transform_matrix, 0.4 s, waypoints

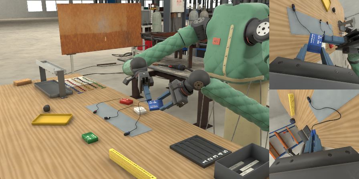R 779 126 966, 22 77 -60, -30 -54 -79, 7. L 747 181 953, 40 -68 -61, -30 -73 61, 44. Camera 1443 1082 1369, -50 -81 -29, -85 53 -2
right matrix: 0.928 -0.296 0.225 0.779 -0.356 -0.536 0.765 0.126 -0.106 -0.791 -0.603 0.966; gripper: 0.007
left matrix: 0.862 -0.305 0.404 0.747 0.059 -0.732 -0.678 0.181 0.503 0.609 -0.613 0.953; gripper: 0.044

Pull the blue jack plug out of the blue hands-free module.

right matrix: 0.929 -0.295 0.225 0.774 -0.356 -0.536 0.766 0.114 -0.105 -0.791 -0.602 0.975; gripper: 0.000
left matrix: 0.862 -0.307 0.404 0.747 0.059 -0.730 -0.681 0.181 0.504 0.610 -0.611 0.953; gripper: 0.034
